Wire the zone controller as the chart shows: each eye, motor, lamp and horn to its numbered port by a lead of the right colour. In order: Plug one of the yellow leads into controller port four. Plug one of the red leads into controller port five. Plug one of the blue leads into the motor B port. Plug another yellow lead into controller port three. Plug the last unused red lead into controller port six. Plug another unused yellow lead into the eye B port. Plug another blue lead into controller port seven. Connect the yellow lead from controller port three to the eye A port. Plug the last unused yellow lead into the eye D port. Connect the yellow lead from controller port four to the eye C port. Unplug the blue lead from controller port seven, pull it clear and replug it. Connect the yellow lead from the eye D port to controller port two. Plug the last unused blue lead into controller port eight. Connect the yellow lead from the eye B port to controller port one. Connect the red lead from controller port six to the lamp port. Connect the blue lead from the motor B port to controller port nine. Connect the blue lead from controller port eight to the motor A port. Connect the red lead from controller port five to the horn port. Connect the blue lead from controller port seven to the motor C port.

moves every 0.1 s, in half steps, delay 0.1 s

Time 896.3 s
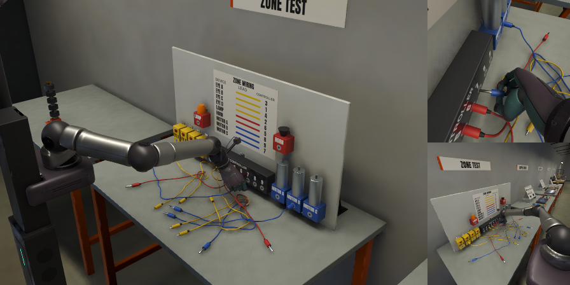C526 R524758661518586548556531424003t513534606i518558608m506545563r490544555l478542551e437684594

R503494511t503514492i503483489
R497498500500500500500t504517491i504481487
R496500502t505518490i504480486
Ri503481487
hold
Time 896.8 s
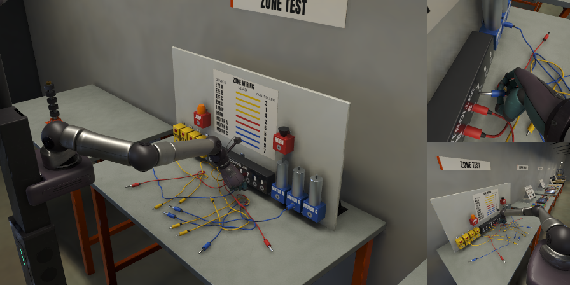C526 R524758662518586548556531424002t511535606i519557608m506545563r490544555l478542551e437684594

hold
hold
R494498498t506516491i503482489
R491498495t505511494i502486492m500500499l500501499
R488498492t505509496i502489494
